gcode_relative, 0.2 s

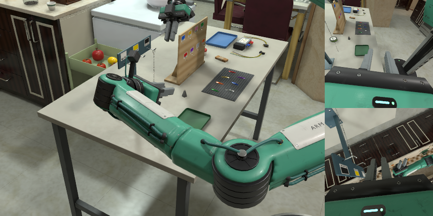R 719 -137 355, -7 73 -68, -94 18 28, 12. L 628 177 329, -39 -85 -34, -91 42 -1, 30. Camera 371 952 811, 27 -78 -56, -94 -33 1

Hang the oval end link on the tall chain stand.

T1 G91 G1 X-21.6 Y6.7 Z9.9 A0.0 B-0.3 C-0.1 S12.3
T2 G91 G1 X0.0 Y-0.1 Z0.0
